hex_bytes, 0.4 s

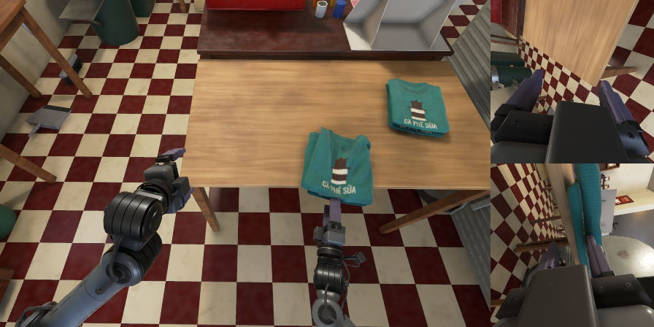R 266 694 222, 22 5 97, 1 -100 5, 46. L -153 514 251, 12 69 72, 12 71 -70, 92. Base. Head 5 62. Camera 1471, 0 88 47, 100 0 0

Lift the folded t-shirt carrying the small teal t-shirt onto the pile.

7FA80383C800800800825800800800800800800048800800800800800
